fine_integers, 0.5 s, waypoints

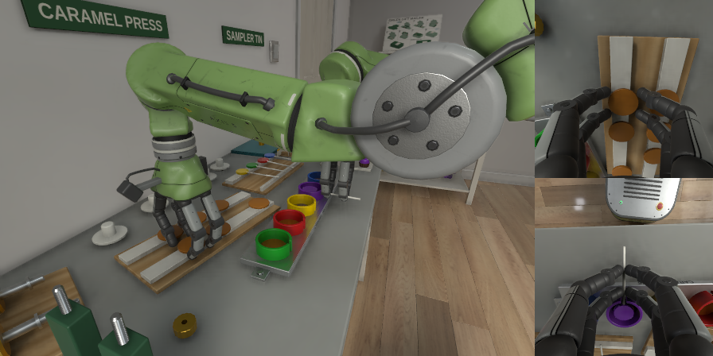R 390 -82 31, 0 -1 -100, -11 99 -1, 0, tips 18 -8 147, 18 9 147, -18 8 147, -18 -9 146. L 546 202 27, 0 0 -100, 99 -11 0, 36, tips 18 25 146, 18 -26 146, -18 -26 146, -18 26 146. Base. Camera 226 462 298, 49 -78 -39, -85 -52 -3
38972,-8171,3080,1793,-31343,107,17,1846,-763,14699,1842,853,14682,-1842,777,14660,-1842,-859,14647,54563,20225,2676,23441,20914,-51,3551,1844,2547,14586,1842,-2604,14616,-1842,-2599,14632,-1842,2590,14632,0,0,0

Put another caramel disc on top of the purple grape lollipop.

38989,-8161,3584,1803,-31360,90,756,1846,-1201,14725,1842,1276,14714,-1842,1202,14697,-1842,-1284,14684,54506,20245,3288,23436,20910,-16,1608,1845,2227,14585,1842,-2059,14526,-1842,-2052,14541,-1842,1997,14534,-2,-4,1
